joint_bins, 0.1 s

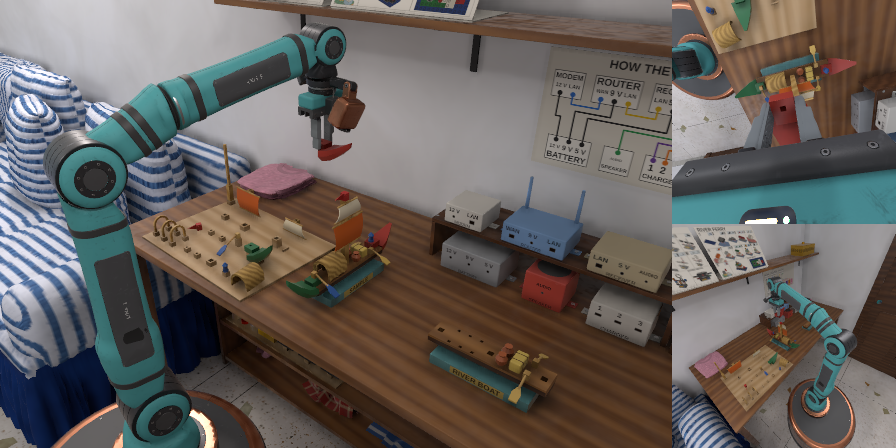R joints 9 -7 85 1 102 81, 560 -75 1164, 0 2 -100, 100 1 0, 28. Base. Camera -299 -938 1609, 63 61 -48, 69 -73 -1

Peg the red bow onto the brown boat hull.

137 130 124 128 130 117 0 128 128 128
